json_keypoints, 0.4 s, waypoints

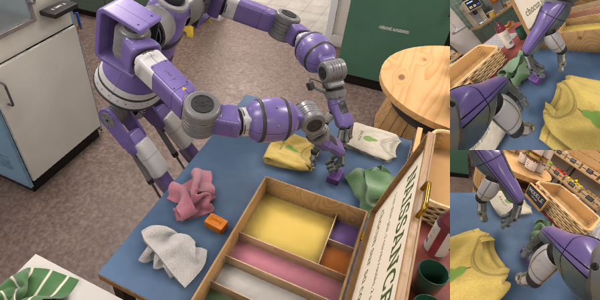R 632 -73 853, -17 1 -99, 84 53 -14, 31, tips 14 24 125, 21 70 125, 4 70 125, -12 71 122. L 623 50 853, -17 -4 -98, -86 50 13, 31, tips 15 -24 124, 21 -70 126, 4 -70 125, -13 -71 122. Base. Camera 765 -1006 1699, -33 67 -66, 89 45 0
{"right": {"points": [652.4, -74.3, 971.1, 610.2, -87.0, 856.5, 653.4, -59.9, 849.2], "thumb": [14.5, 23.8, 124.6], "index": [20.8, 70.2, 125.3], "middle": [3.8, 70.3, 125.3], "ring": [-12.5, 70.6, 121.7]}, "left": {"points": [643.5, 55.4, 971.3, 601.2, 63.2, 856.3, 645.2, 37.3, 849.9], "thumb": [14.7, -23.8, 124.5], "index": [21.5, -70.2, 125.5], "middle": [4.2, -70.4, 125.2], "ring": [-12.6, -70.7, 122.0]}, "base": [0.0, 0.0, 0.000]}

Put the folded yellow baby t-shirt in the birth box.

{"right": {"points": [643.6, -78.1, 997.7, 618.8, -89.5, 877.7, 665.1, -60.7, 877.8], "thumb": [14.5, 22.4, 124.6], "index": [20.8, 71.0, 125.3], "middle": [3.8, 71.1, 125.3], "ring": [-12.5, 72.4, 121.7]}, "left": {"points": [635.1, 58.3, 997.8, 609.4, 68.3, 877.8, 656.8, 40.8, 877.9], "thumb": [14.7, -21.5, 124.5], "index": [21.5, -71.3, 125.6], "middle": [4.2, -71.5, 125.2], "ring": [-12.6, -72.2, 122.0]}}
